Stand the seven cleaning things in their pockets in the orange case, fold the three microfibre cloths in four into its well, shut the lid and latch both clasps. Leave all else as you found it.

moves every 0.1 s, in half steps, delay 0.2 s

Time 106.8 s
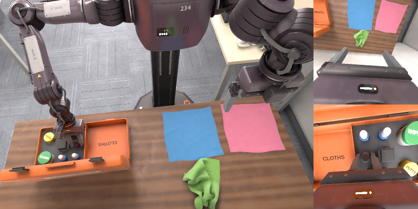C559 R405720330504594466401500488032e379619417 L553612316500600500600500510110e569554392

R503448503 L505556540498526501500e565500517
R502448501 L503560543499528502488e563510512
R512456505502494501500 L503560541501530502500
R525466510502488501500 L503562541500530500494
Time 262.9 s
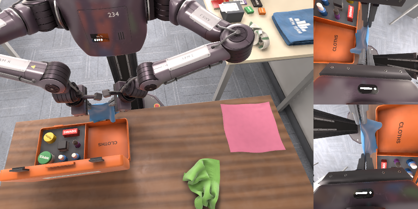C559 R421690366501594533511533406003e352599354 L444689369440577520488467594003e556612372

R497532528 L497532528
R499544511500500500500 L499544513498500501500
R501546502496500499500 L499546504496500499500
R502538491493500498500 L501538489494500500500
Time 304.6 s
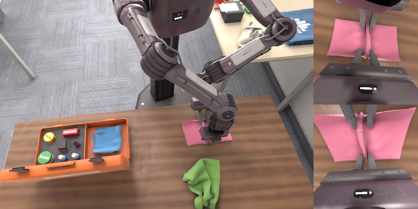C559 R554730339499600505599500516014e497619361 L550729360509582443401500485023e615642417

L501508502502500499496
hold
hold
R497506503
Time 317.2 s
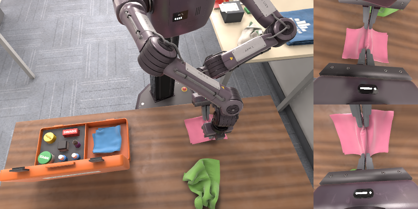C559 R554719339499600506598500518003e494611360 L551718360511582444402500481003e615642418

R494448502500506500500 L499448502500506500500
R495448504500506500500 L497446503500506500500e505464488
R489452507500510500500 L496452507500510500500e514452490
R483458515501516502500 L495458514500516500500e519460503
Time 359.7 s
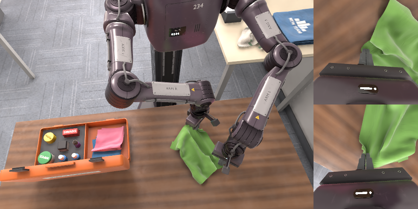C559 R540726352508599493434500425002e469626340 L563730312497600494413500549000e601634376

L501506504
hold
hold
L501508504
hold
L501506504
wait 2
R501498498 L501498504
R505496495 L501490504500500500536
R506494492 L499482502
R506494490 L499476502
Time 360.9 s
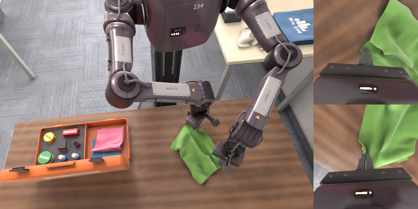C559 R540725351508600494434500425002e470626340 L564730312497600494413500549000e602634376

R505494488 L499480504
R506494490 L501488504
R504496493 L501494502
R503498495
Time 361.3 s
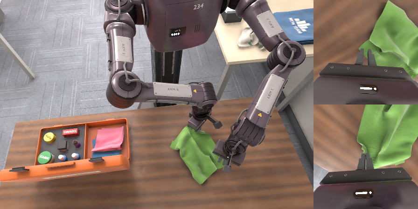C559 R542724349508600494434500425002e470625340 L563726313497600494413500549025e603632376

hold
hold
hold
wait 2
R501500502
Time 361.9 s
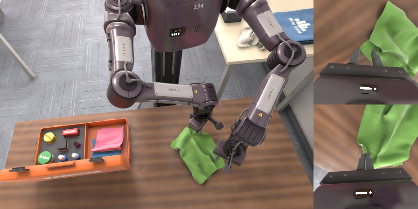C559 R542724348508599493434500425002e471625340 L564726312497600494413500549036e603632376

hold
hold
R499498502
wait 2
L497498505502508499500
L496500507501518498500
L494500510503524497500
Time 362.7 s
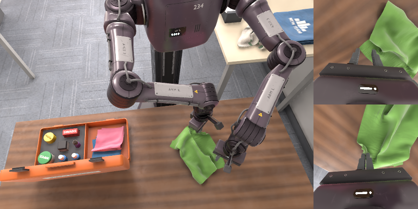C559 R542724348508600493434500425002e471625340 L564726312497600494413500550036e603631376

L494498510503526497500
L494498508503528497500
L494500510505528496500
L496502509503524495500
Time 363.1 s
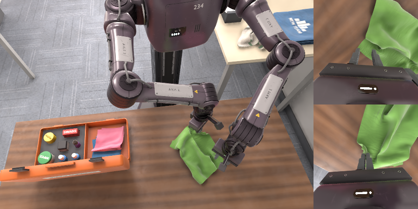C559 R542724348508599493434500425002e471625340 L562726314498600497424500565036e600630374

L496508509503520497500
L498514507502512499500
L501516504
L501510502
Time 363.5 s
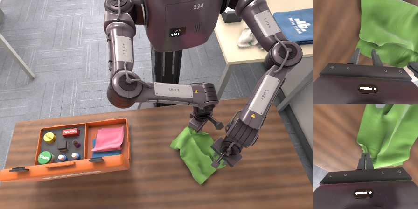C559 R542724348508599493434500425002e471625340 L562728315500600500437500578036e598630373

hold
hold
hold
L501500502
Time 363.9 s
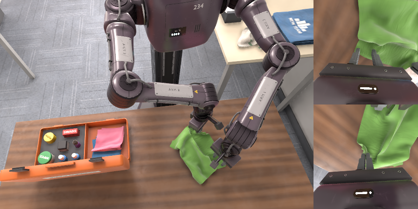C559 R542724348508599493434500425002e471625340 L562730315500600500437500578036e597631373

L501504502
L499506504
L499506504
L499506502
hold
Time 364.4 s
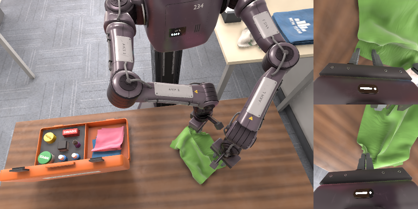C559 R542724348508599493434500425002e471625340 L562731315500600500437500578036e597631373

hold
L501506504
hold
hold
L499506504500500500490
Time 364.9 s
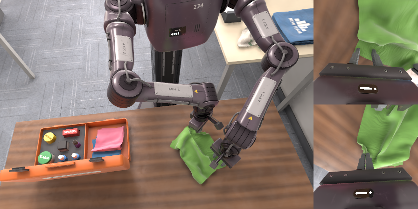C559 R542724348508599493434500425002e471625340 L562731315500600500437500578036e597631373

hold
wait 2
L501506504
hold
L501504504502500499490
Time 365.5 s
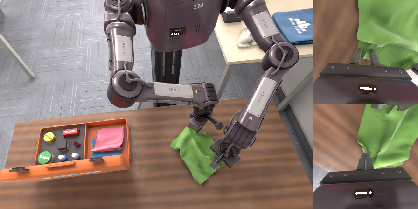C559 R542724348508599493434500425002e471625340 L562731315500600499437500578026e597631373

L501506504502500499490
L499506504500500500500
hold
L499506504500500500492
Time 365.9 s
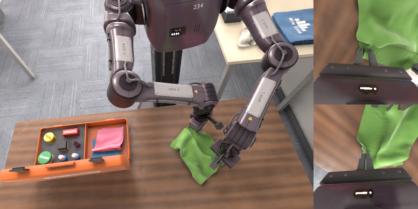C559 R542724348508599493434500425002e471625340 L562731315500600500437500578016e597631373

L499506504500500500492
hold
hold
hold
hold
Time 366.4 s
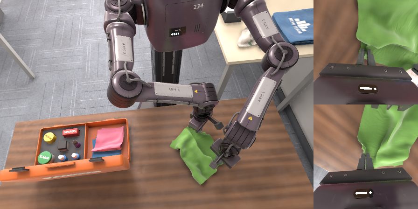C559 R542724348508599493434500425002e471625340 L562731315500600499437501578008e597631373

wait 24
L501508504
hold
L502506506
hold
L501506504502500499495
hold
hold
hold
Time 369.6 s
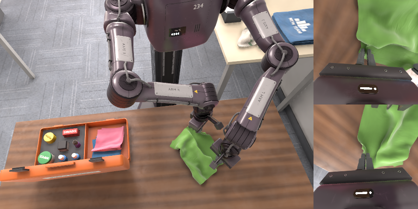C559 R542724348508599493434500425002e471625340 L562731315500600500437500578008e596631373

hold
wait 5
R498494501500492500500 L501498504500494500500
R496488499501484502500 L501490504500490500500
R496482499501476504500 L500476500500484500500
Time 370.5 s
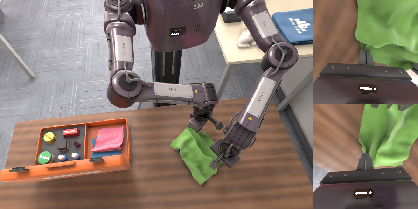C559 R542724348508600494435500424002e471625340 L562730315500600500437500578002e597631373

R494480500502470506500 L500464500500480500500
R494478500502468506500 L498462501500478500500
R493476498502468506500 L498464501500478500500
R491478498502468506500e504474499 L500464500500478500500
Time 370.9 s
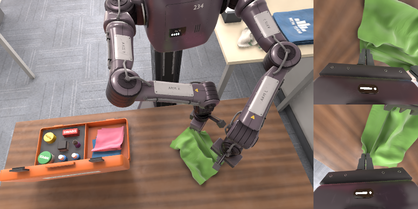C559 R541720347505600496451499413002e471621340 L562725315500600500427500569002e598629373

R491478496502468506500e508472498 L501464498500478500500
R490476494502468506500 L501462498500478500500e496472495
R490472492502468506500 L500460500500478500500e496458495
R483462484500468506500 L501456498497476503500e508462500
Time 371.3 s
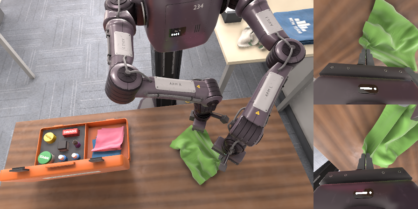C559 R539715346502600498474499403002e472615340 L562717314500600500417500555002e600625373

R477456475497470505500 L504454499497472503500e511468501
R476452471497472503500 L506450498497470503500e512468505
R476452471497472503500e489444507 L504450501497470503500e514466505
R476450471495470505500e490440509 L504450501495470504500e514464506
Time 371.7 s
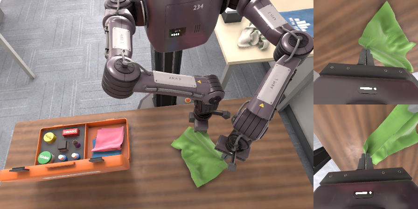C559 R536707342499600497498497400002e469607340 L563707313498600498407499538002e603617374

R476448471495470505500e486454508 L506450500495472504500e511462509
R475452470495472505500e482464509 L506452500497472503500e507464504
R476452467495472504500e482466509 L503452497497470503500e506464507
R482454464495472504500 L503454495495470504500e504464507
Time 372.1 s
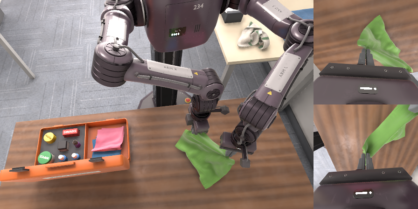C559 R530696334496600494521494402002e465595342 L564697313497600494401498516002e607608376

R484458459492472502500 L502458493492472502500e502466508
R488460456492472502500 L500458494492472500500e500470506
R490458455492472502500 L498458494492472500500e500474506
R489458453492472502500 L498460494492472502500e497474505
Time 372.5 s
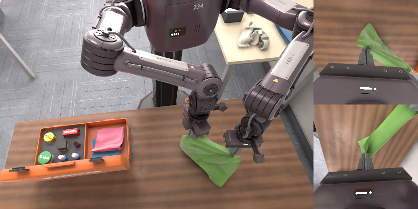C559 R527686325497599488542490410002e461588344 L564687311496599489400495493002e609600378

R489458453490472503500 L500460494492472502500e495472505
R492458455490472503500 L500458492492472500500e493476504
R490458455492472502500 L500458494492472500500e491476505
R490458455492472502500 L500460494492472500500e489472505
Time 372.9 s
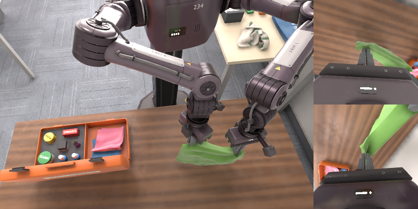C559 R525677314499598481561486422002e458582347 L564678309498598482404493472002e609593380

R490460455490474503500 L498460494492472500500e488476503
R490468463492478502500 L499466496494478502500e490482501
R493476475494484502500e492502500 L501476498496484501500e490486501
R497488488 L504488499498490499500e492492500
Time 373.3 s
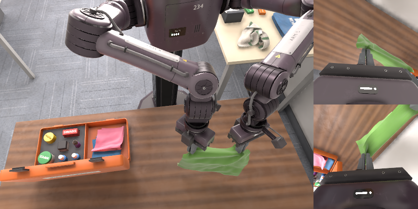C559 R523668304502597475576483438002e456578349 L564669307502597476412490453002e607588382

hold
R497500503
hold
hold
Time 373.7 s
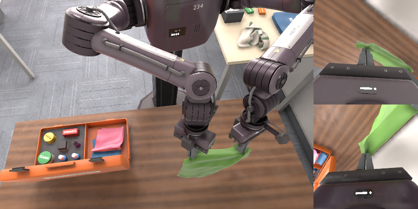C559 R523666301503596474580482442003e455579349 L564667306503597474415489448002e606586382

hold
hold
hold
hold
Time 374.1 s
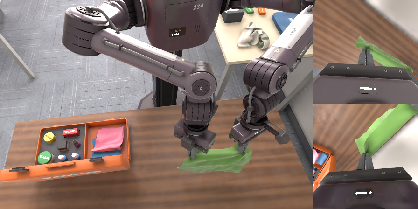C559 R523666301503596474580482442003e455579349 L564667306503597474415489448002e606586382

hold
hold
hold
hold
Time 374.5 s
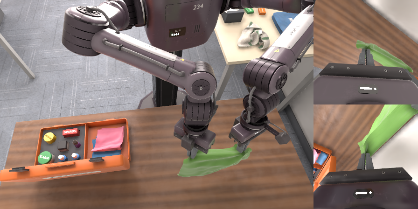C559 R523666301503596474580482442003e455579349 L564667306503597474415489448002e606586382

hold
hold
hold
hold
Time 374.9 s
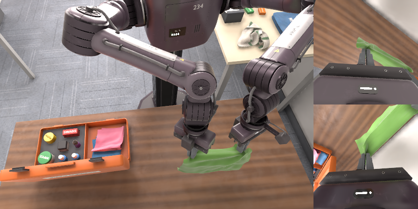C559 R523666301503596474580482442003e455579349 L564667306503597474415489448002e606586382

hold
hold
hold
hold
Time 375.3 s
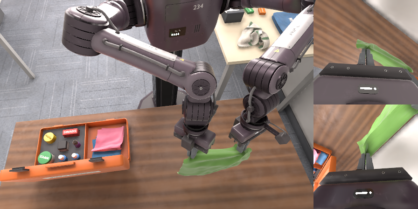C559 R523666301503596474580482442003e455579349 L564667306503597474415489448002e606586382

hold
hold
hold
hold
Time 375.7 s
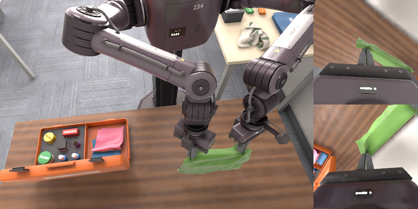C559 R523666301503596474580482442003e455579349 L564667306503597474415489448002e606586382

hold
hold
hold
hold
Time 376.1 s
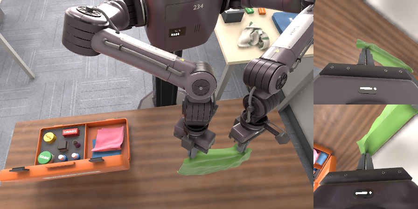C559 R523666301503596474580482442003e455579349 L564667306503597474415489448002e606586382

hold
R497506490 L506502490
R499510480 L509504479
R499516482 L507510481
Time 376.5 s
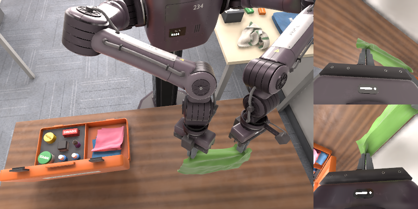C559 R523666301503596474580481442003e455579349 L564667306503597474415489448002e606586381

R498518492502502499500 L506514492
R493518521 L503516520
R490520548 L499518550
R490522563 L499520563
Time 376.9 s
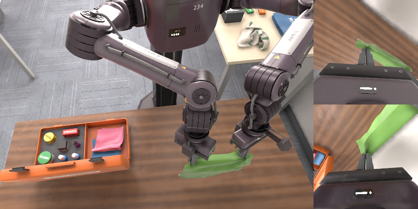C559 R523669298504597475579482442003e455581348 L564669303503597475415489448002e605588381

R490524563 L499522563
R489528559503502503500 L499528556502500499500
R490534555e499508496 L498534554504500499500
R490538553505502503500e501508496 L498538552506500498500
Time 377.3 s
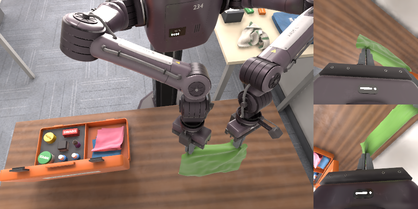C559 R522674310504597474579481442003e452583347 L563674315503597474415489449002e612590384

R490538555507502502500 L498538554506500498500
R491538557 L498538554506500500500e511512503
R490538555504502501500 L498538554506500500500
R490544548507502502500 L499542548506500498500
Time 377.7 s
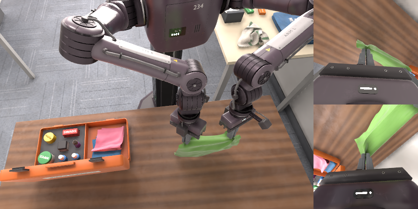C559 R520682321503597478579484441003e451585347 L562682326503597477415490448002e616592385

R491550544507502502500 L500548544506500498500
R491552542507500502500 L500552539506500500500
R491552542507500502500 L499552540508500500500
R491550542505502503500 L501550541508500498500
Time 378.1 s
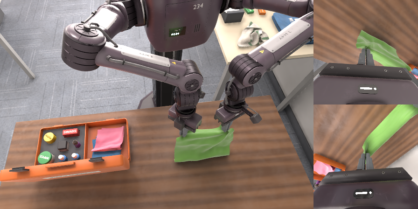C559 R519691331503598482580487441003e452590344 L561691336502598481415492448002e617597385

R491550542505502503500e516526489 L499550542506500498500
R491550542507502502500e514526490 L499552542506500500500
R491552544507502502500e514530490 L501552541506500500500
R493552541507502502500e514534490 L501550541506500498500
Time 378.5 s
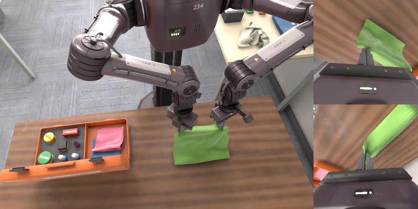C559 R518702339502599486580490440003e454596342 L559702344501599486415494448002e618603384

R493552541507500502500e512534490 L499550542506500498500
R490548538507500502500e512532492 L500548537506500498500
R491544534505502503500 L500544531506500500500
R492542531507502502500 L500542529508500500500
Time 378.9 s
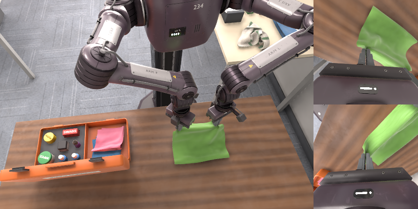C559 R518713347502600491580494440003e457603340 L559713352501600491415496448002e618609383

R493540529507502502500 L502540529508500498500
R493538527507502502500 L501540527506500498500
R493538527507500502500 L501538525506500500500e494518493
R492534525505500503500e503538497 L502534522506500500500
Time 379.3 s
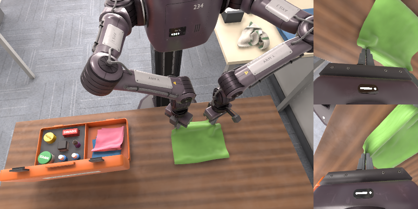C559 R517722353501600496580497439003e459609339 L558722358500600496415498447002e617615382

R493528521504502501500e489542499 L501528520506500498500
R494518514e492526500 L502518514
Re500508500
hold
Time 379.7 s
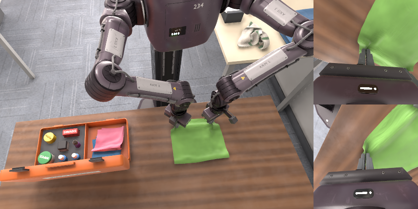C559 R516729357501600500580499439003e458616339 L558729362500600500415500447002e616617381

hold
hold
R499498502500500500500 L501498502500500500500
hold
R499500502 L501500502
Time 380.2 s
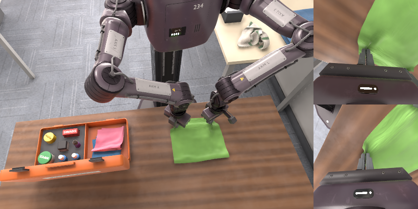C559 R516729357501600500580499439003e458616339 L557729362500600500415499447002e616617381

hold
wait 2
R499498502500500500500 L501498502500500500500
hold
R499500502 L501500502
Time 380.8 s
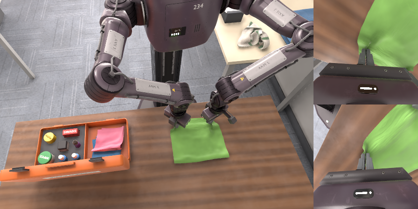C559 R517729356502600500580499440003e458616339 L557729362499600500415499447002e616617381

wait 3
R499500504500502500535 L501500504500500500536
hold
L501500502
hold
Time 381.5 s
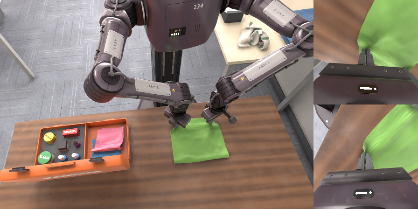C559 R517729356502600500580498440003e458616339 L557729362499600499416499447002e616617381

hold
hold
hold
hold
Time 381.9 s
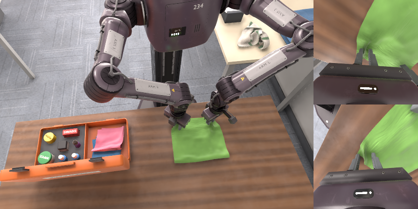C559 R516729356502600500580499440038e458616339 L557729362499600500415499447030e616617381

hold
hold
R495482505501500502500 L503484503501502498500
R493468506501502504500 L507470504
R494464500501504502500 L508466500499494498500
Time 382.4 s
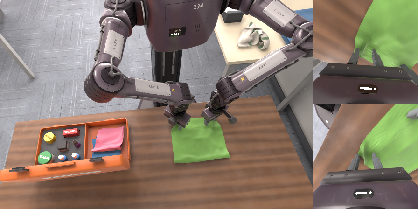C559 R516728357501600500580499439038e458615339 L558728362500600500415500447038e616617381

R496466495498508501500 L507468496499486498500
R497476488498516501500 L508478490500478500500
R498488484500522500500 L508488483500472500500
R499494480501524502500 L509494481500468500500
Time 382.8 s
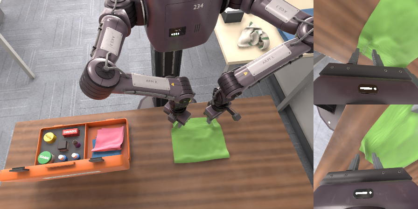C559 R515721355500600499575499434038e455612340 L559721360500600500421500439038e618613383

R499494480501524502500 L507492481500466500500
R499494482500524500500 L508492483500466500500
R498492484500522500500e496504501 L510492483499466498500e500498500
R498492484500522500500e498494501 L510494483499468498500e498498499
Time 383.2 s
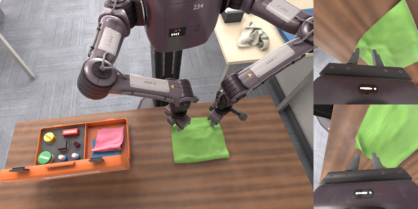C559 R515720351500600500561500421038e454612340 L561720356500600500439500421038e619614384

R499492482500524500500 L508494483500468500500e500500500
R499494480500524500500 L508492483500466500500
R499494482500524500500 L510492483500466500500
R499492482498524501500 L510494483498468499500
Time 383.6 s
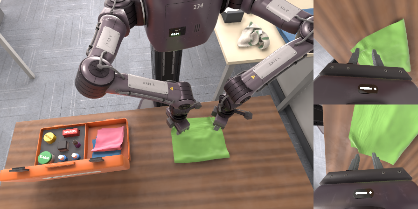C559 R515718346499600500546501411038e452611340 L564719352501600501462501408038e619614384

R499492482498522501500 L508494485498468499500
R498494484501522502500 L508492485500468500500
R498494484501524502500 L510492483500468500500
R500494484500522500500 L508494483500470500500
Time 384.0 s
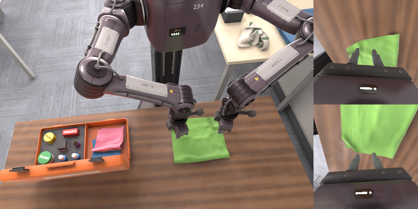C559 R515717342498600500529501404038e452611340 L566717347501600500486500401038e620615384

R498494486500516500500 L507494488500476500500
R498496494498508501500 L503496495500486500500
hold
R501498502500500500500
